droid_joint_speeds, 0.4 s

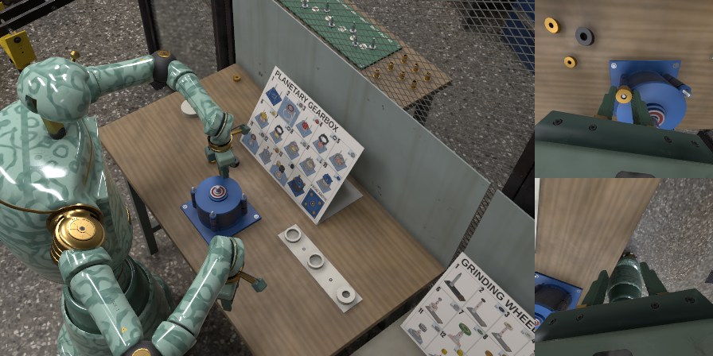R joints 71 76 -68 126 120 -111 -66, 369 -341 174, 1 1 -100, -50 -87 -1, 55. L joints 81 27 -85 102 112 -110 -64, 448 90 123, 0 1 -100, 11 -99 -1, 27. Torso joints 351. Base. Camera 281 -987 1511, 17 58 -80, 96 -28 0

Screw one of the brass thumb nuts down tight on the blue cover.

[0.01, 0.00, 0.00, 0.00, 0.01, -0.01, 0.00, 0.50, -0.24, -0.03, 0.31, 0.00, 0.01, -0.35, -2.13, 0.87, -0.002, 0.000, 0.000, 0.000]
